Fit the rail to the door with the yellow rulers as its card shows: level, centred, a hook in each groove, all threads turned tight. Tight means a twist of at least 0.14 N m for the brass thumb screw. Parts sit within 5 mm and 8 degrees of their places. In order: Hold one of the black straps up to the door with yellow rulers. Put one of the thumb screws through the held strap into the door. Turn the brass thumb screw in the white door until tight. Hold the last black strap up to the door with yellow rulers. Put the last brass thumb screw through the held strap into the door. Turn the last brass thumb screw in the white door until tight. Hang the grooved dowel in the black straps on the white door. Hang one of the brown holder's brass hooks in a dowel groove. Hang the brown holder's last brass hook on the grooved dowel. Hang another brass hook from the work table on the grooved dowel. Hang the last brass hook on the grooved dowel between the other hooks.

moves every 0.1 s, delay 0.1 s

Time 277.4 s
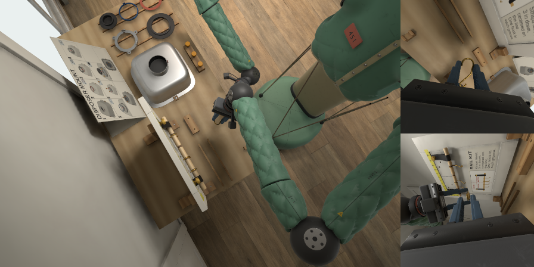C581 R523777317439475425471595492016e495729449 L518775303468592478408475530028e576678206

R495496492
R498497495
R500498498
hold
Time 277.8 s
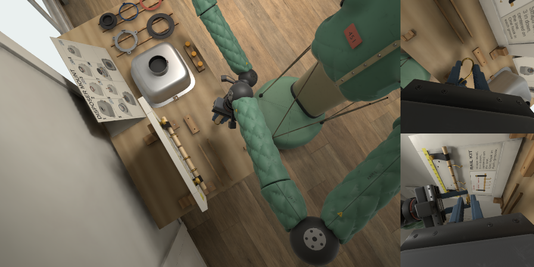C581 R520776314439475424471595492016e494728446 L518775303468592478408475530028e576678206

R501499500500500500483
hold
hold
hold
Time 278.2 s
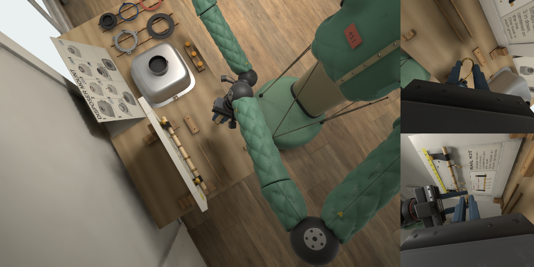C581 R520776314439475424471595492003e494728446 L518775303468592478408475530028e576678206

hold
hold
L501498500500500500514
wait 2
L502499499
hold
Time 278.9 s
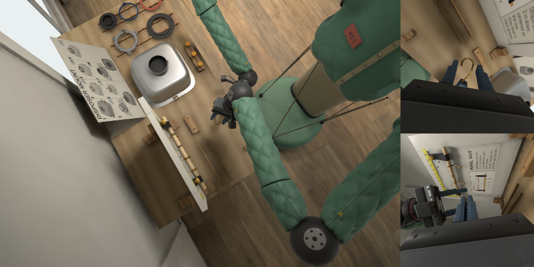C581 R520776314439475424471595492003e494728446 L518775303468592478408475530042e576678206

hold
L502497500
L502494500
L503489498e501493499
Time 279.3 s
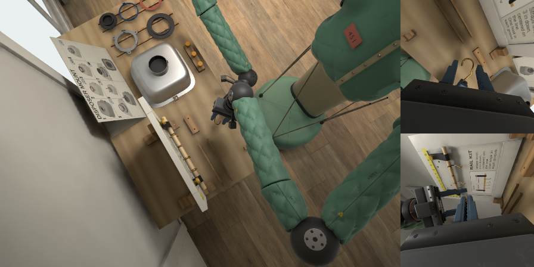C581 R520776314439475424471595492003e494728446 L518774303468592478408475530042e576678206

L504484497e503488496
R501498499500500499500 L505480496
R499498498500501497500 L506479496
R495496497499502493500 L507481493501500500500
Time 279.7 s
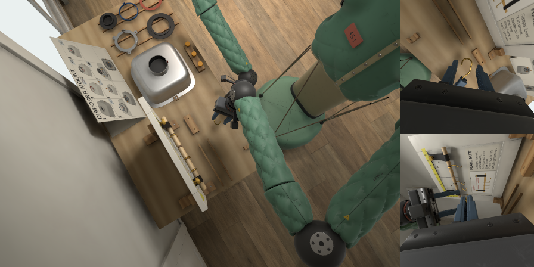C581 R520776314438477425473596492003e494727446 L519767302468592478408475530042e578672204

R491494496498504488500 L508487489503500500500
R488493495498505484500 L513495479507500501500
R488493494498505482500 L519501469511500502500
R487493494498505482500e496494500 L524503460514500502500
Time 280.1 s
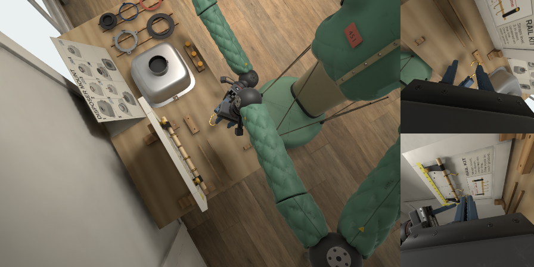C581 R514774312430489429494599491003e494727447 L524764294467593487408472528042e592672192

R487493494497505482500e495492499 L525504456515500502500e574511453
R487493495497505482500 L525504455516501502500e578509458
R488493496498505482500 L524503459515501503500e576509466
R488493496498505482500 L520503466512500502500e564509475
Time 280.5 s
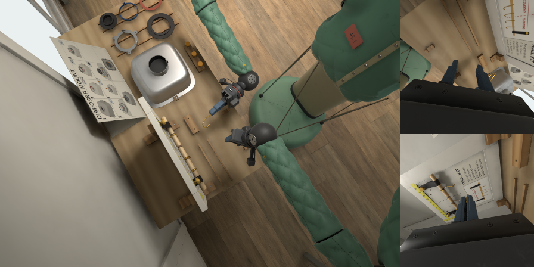C581 R509772310425504434516598487003e493725447 L533766277464593506409464522042e616675178

R487493495497505481500 L514501476509500501500e545506485
R487494495497505482500 L507500488505500501500e523503493
R487494495498505482500 Le508500497
R488494495498505482500
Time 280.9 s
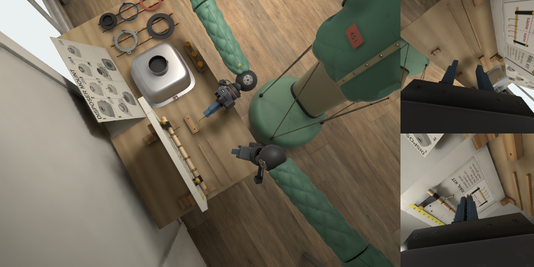C581 R503770307424524440543588481003e491721448 L538767268462591516410460518042e638677170

R488492495498505482500 L500498501
R489492495498506482500
R491492494498507482500
R494492493498507483500e494491490
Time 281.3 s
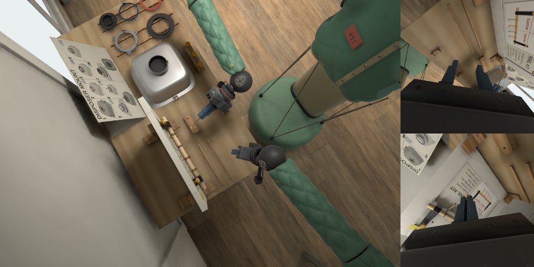C581 R499767305427540445561575475003e490718448 L538767268462591516410460518042e638677170

R494491492499508483500
R495490492499509484500
R496490492499510484500
R498489491500510484500
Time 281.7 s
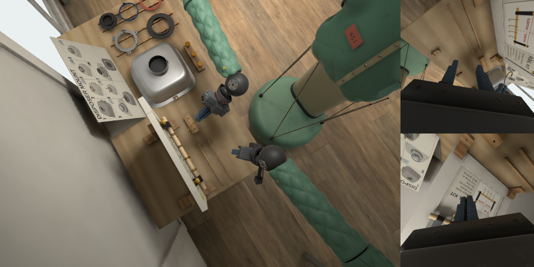C581 R496764301433558454574556463003e487715443 L538767268462591516410460518042e637677170

R499488490500511485500
R501487490501512485500e492496476
R502487490501512486500e492496475
R503487490501512486500
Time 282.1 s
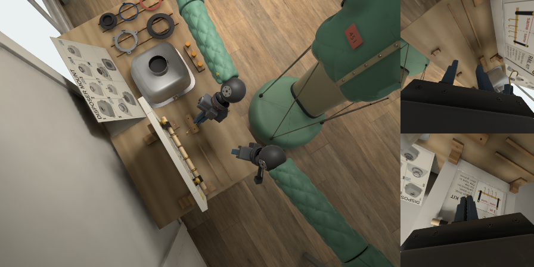C581 R495759297440571463578541453003e485714436 L538767268462591516410460518042e637677170

R503487490501512486500
R503486489501513485500
R503487489502513485500
R504487489502512486500
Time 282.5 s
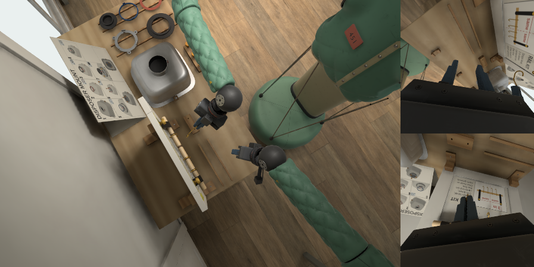C581 R496755293451583475575525439003e483713427 L538767268462591516410460518042e637677170

R503487490501512486500
R504487490501513486500
R504486490501513486500
R504485489501512486500e499502477
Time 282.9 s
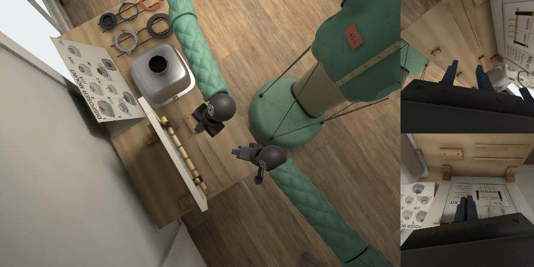C581 R497749288466593484566512426003e482714418 L538767268462591516410460518042e637677170

R503486489501512486500e499501479
R500488488501511488500e499501480
R493492487501508491500
R488496488500505495500
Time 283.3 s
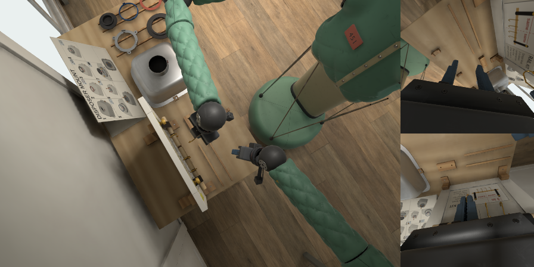C581 R498745282482598490554502416003e481715409 L538767268462591516410460518042e638677170

R486500491
R490501495
R495499498500500500500
hold
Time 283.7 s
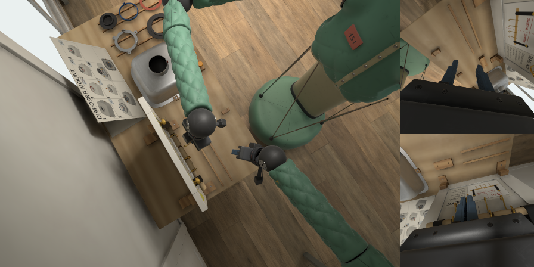C581 R492745279485598491552500414003e481715406 L538767268462591516410460518042e638677170

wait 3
R501499502
R500499503 L500499503
hold
hold
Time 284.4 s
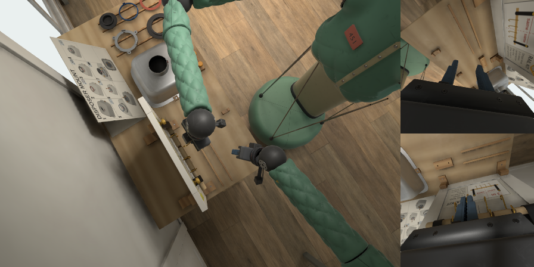C581 R492745279485598491552500414003e481715406 L538767268462591516410460518042e637677170

R501498502
hold
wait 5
R497493499
R494488497
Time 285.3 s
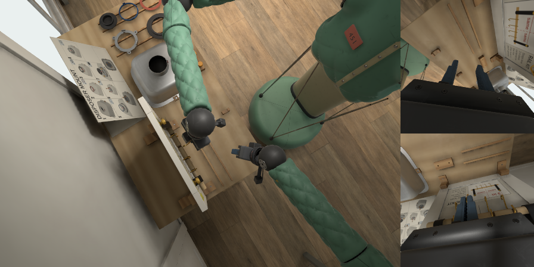C581 R492745279485599491552500414003e481714406 L538767268462591516410460518042e637677170

R492485496
R492485496
R492486497
R494488498
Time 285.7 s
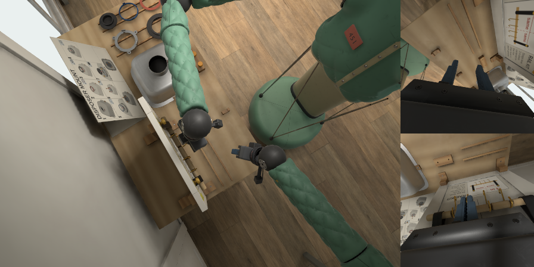C581 R489740277485599491552500414003e480712404 L538767268462591516410460518042e637677170

R495490498499501500500
R496490498
R498491500499500501500
R500491501499500502500
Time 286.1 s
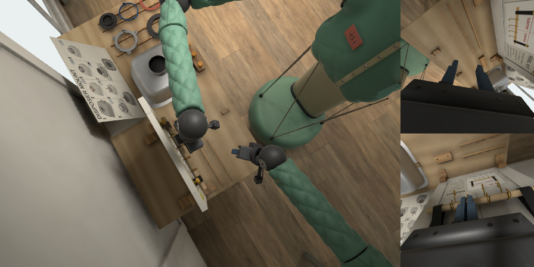C581 R487736276485598491551500414003e480710403 L538767268462591516410460518042e637677170

R503493503497500505500
R505494504495500508500
R506496505493500512500
R507498505492500514500
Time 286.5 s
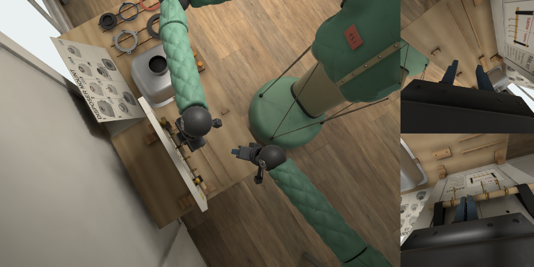C581 R487733276478597487551500414003e480709404 L538767268462591516410460518042e637677170

R507502505491500515500e501502513
R506504504490500516500e502504513
R505504504490500516500
R505506503491500516500
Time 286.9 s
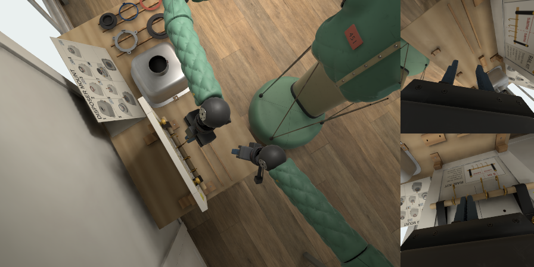C581 R490734278456586474551500414003e480711411 L538767269462591516410460518042e637677170

R504507503490500516500
R503506503490500516500
R502506503490500516500
R502507502491500517500
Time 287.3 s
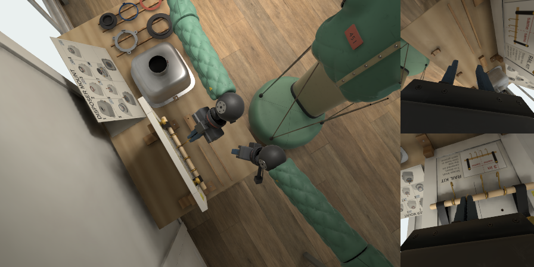C581 R491737278439571464551499414003e482715415 L538767268462591516410460518042e637677170

R502507502490500517500e505513507
R502506501490500517500e505513507
R501507501490500517500e506514506
R501507501490500517500
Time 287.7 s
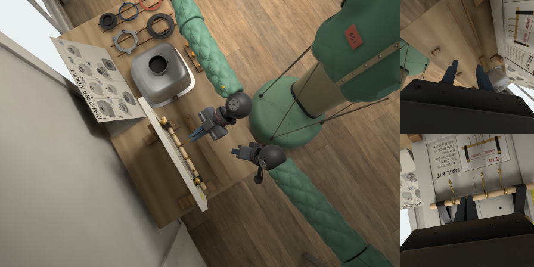C581 R491741279425549455551500414003e484720419 L538767269462591516410460518042e637677170

R500507501490500516500
R499507500490499516500
R499506500490500517500e506513501
R498506500490500517500e505512499
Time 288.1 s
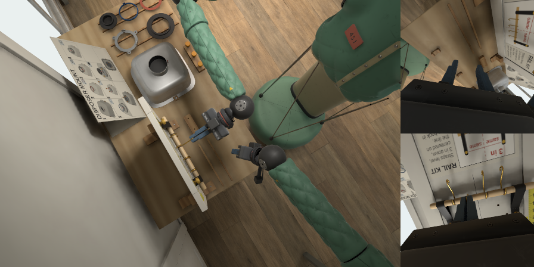C581 R491745278416520449552500414003e488728421 L538767269462591516410460518042e637677170

R499507499490500517500e505513498
R498507499491500516500
R497504499490500517500
R497505499490500517500
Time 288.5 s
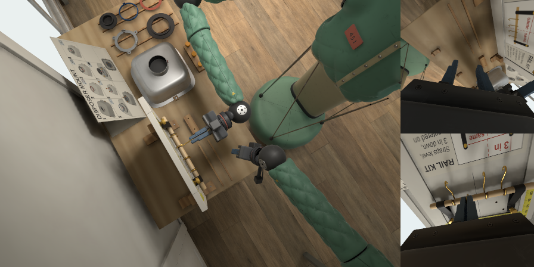C581 R490748278415492449551500414003e490734421 L538767269462591516410460518042e637677170

R496505499490500516500e504510490
R496505498490500516500e502507488
R496504498490500516500e503508486
R496504498491500516500e503508485
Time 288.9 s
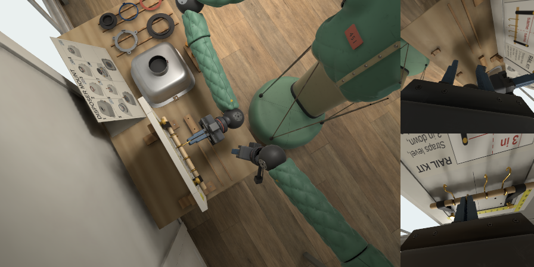C581 R488750276420464452551500414003e492738417 L538767269462591516410460518042e637677170

R495503497490500517500e503508483
R495504498490500517500e503508481
R494504498490500516500e503508480
R495503498491500515500e503507479
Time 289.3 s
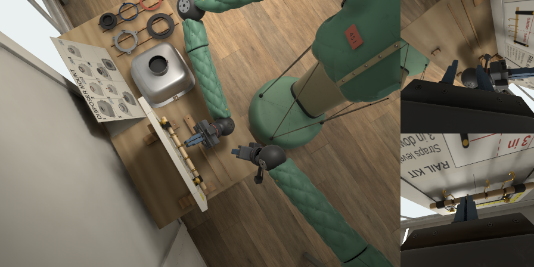C581 R486753275432439459552500414003e493741410 L538767268462591516410460518042e637677170

R497501499495500509500
R500500500498500504500
hold
hold
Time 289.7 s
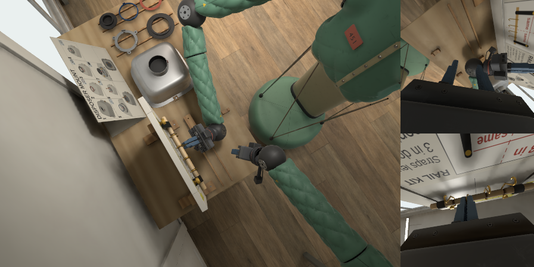C581 R484754274440429463552500414003e493741407 L538767268462591516410460518042e637677170

hold
hold
hold
hold
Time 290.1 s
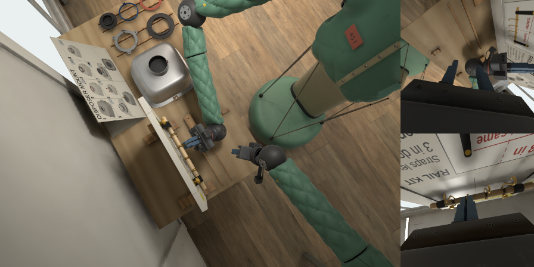C581 R485754274440429463552500414003e493741407 L538767268462591516410460518042e637677170

hold
R500499502500500500519
hold
hold
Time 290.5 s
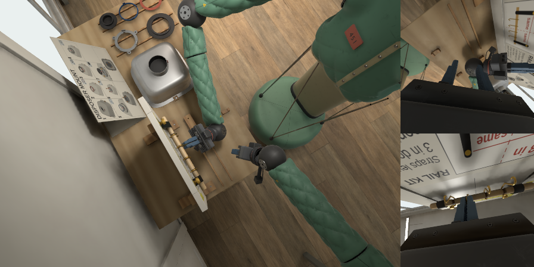C581 R484754274440429463552500414009e493741407 L538767268462591516410460518042e637677170

hold
hold
R503499502
R506501504 L500499502500500500518
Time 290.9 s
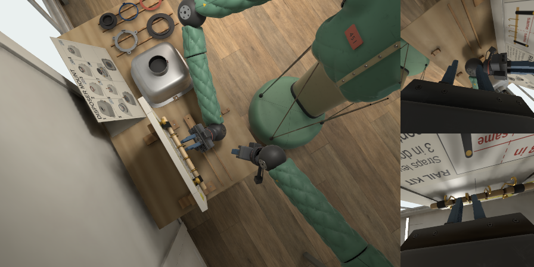C581 R484754274440429463552500414022e493742408 L538767268462591516410460518042e637677170

R511504507
R516506511500500500538
R519507515e504507505
R521508520e504506508
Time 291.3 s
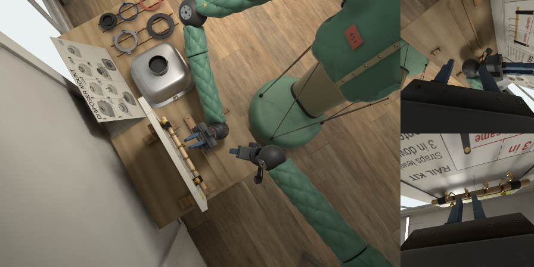C581 R488756277440429463552500414022e495743409 L538767269462591516410460518060e637677170

R521507524e504505511 L501498501
R522506527e505505515
R520504527e506507517
R519504525e513515522
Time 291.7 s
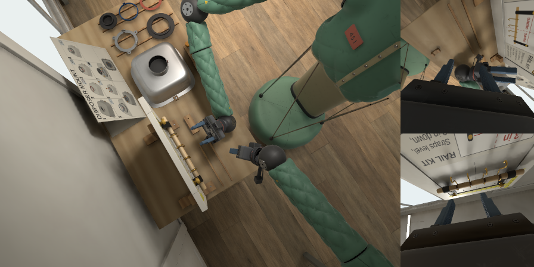C581 R498759287439429463552500414060e497746418 L538767269462591516410460518060e637677170

R515504520e514517520
R510502514
R505500507
R501499503
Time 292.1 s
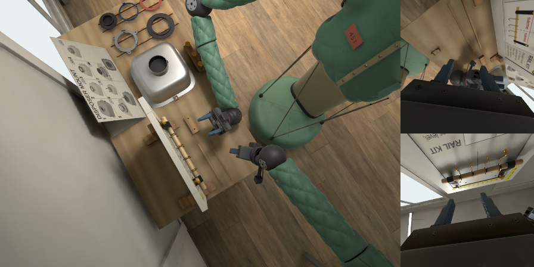C581 R503761294439429463552500414060e500750424 L538767269462591516410460518060e637677170

hold
hold
R501498501
hold
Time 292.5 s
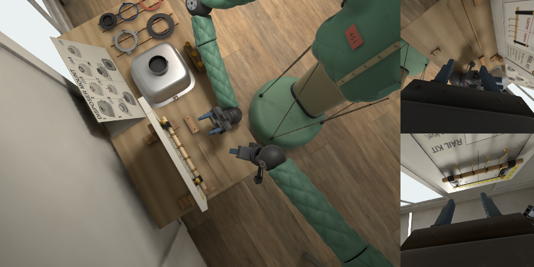C581 R503761295440429463552500414060e500750425 L538767269462591516410460518060e637677170

hold
hold
hold
hold
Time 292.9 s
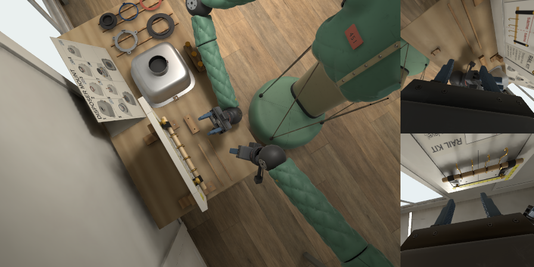C581 R504761295440429463552500414060e500750425 L538767269462591516410460518060e637677170

hold
hold
hold
hold
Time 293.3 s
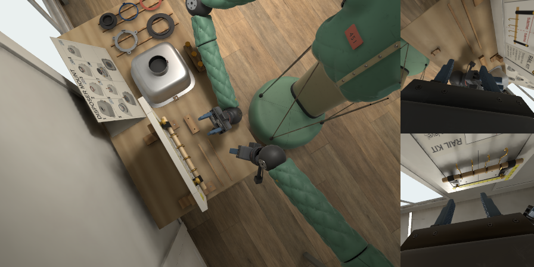C581 R504761295440429463552500414060e500750425 L538767269462591516410460518060e637677170

hold
hold
hold
hold
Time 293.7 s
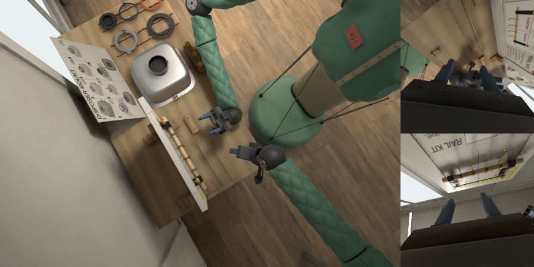C581 R504761295440429463552500414060e500750425 L538767269462591516410460518060e637677170

done
